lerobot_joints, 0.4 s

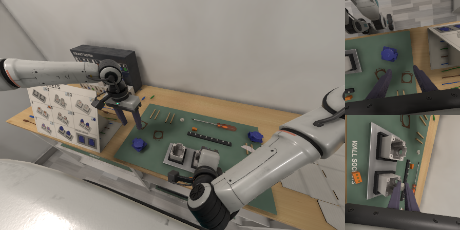R joints 94 1 -125 132 -145 100 51, 384 -33 96, 76 0 -64, 64 1 76, 12. L joints 104 65 -112 115 -89 79 -132, 406 310 115, 0 0 -100, -1 100 0, 68. Torso joints 377. Base. Camera 145 25 545, 64 21 -74, 31 -95 0
{"right_j1.pos": 93.9, "right_j2.pos": 0.8, "right_j3.pos": -125.2, "right_j4.pos": 132.1, "right_j5.pos": -145.4, "right_j6.pos": 100.1, "right_j7.pos": 50.9, "right_grip.pos": 9, "left_j1.pos": 103.8, "left_j2.pos": 65.4, "left_j3.pos": -111.7, "left_j4.pos": 114.5, "left_j5.pos": -88.5, "left_j6.pos": 79.4, "left_j7.pos": -131.7, "left_grip.pos": 53, "t1.pos": 377.2, "forward.pos": 0.0, "left.pos": 0.0, "turn_left.pos": 0.0}

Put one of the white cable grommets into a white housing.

{"right_j1.pos": 91.8, "right_j2.pos": 0.0, "right_j3.pos": -127.5, "right_j4.pos": 130.2, "right_j5.pos": -147.6, "right_j6.pos": 99.6, "right_j7.pos": 51.7, "right_grip.pos": 17, "left_j1.pos": 103.8, "left_j2.pos": 65.4, "left_j3.pos": -111.7, "left_j4.pos": 114.5, "left_j5.pos": -88.5, "left_j6.pos": 79.4, "left_j7.pos": -131.7, "left_grip.pos": 53, "t1.pos": 377.2, "forward.pos": 0.0, "left.pos": 0.0, "turn_left.pos": 0.0}
